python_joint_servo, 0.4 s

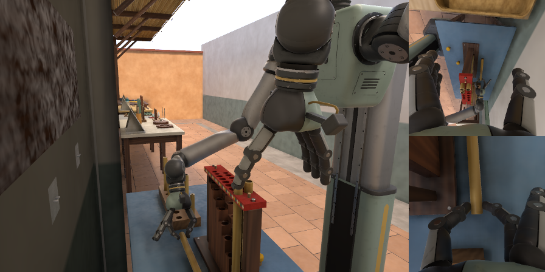R joints 24 4 4 48 -66 -56 54, 537 -113 44, 0 48 -88, 100 3 2, 17, tips 0 -19 145, 23 93 138, 0 16 146, -23 93 137. L joints 127 64 -130 109 -73 20 -47, 475 356 415, -1 -17 -99, 100 -1 -1, 126, tips 0 76 145, 23 -74 147, 0 -74 147, -23 -74 147. Torso joints 885. Base. Camera 728 721 567, -30 -93 -20, -95 31 0
right.servo_j([0.421, 0.076, 0.068, 0.838, -1.157, -0.979, 0.937])
right.gripper.move(0.017)
right.move_thumb(0.000, -0.019, 0.145)
right.move_index(0.023, 0.093, 0.138)
right.move_middle(0.000, 0.016, 0.146)
right.move_ring(-0.023, 0.093, 0.137)
left.servo_j([2.210, 1.114, -2.268, 1.910, -1.270, 0.346, -0.826])
left.gripper.move(0.126)
left.move_thumb(0.000, 0.076, 0.145)
left.move_index(0.023, -0.074, 0.147)
left.move_middle(0.000, -0.074, 0.147)
left.move_ring(-0.023, -0.074, 0.147)
torso.move(0.885)
base.move(0.000, 0.000, 0.000)

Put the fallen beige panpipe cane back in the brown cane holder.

right.servo_j([0.444, 0.017, 0.067, 1.068, -1.372, -1.359, 1.192])
right.gripper.move(0.002)
right.move_thumb(0.000, -0.015, 0.144)
right.move_index(0.023, 0.092, 0.138)
right.move_middle(0.000, 0.008, 0.144)
right.move_ring(-0.023, 0.092, 0.138)
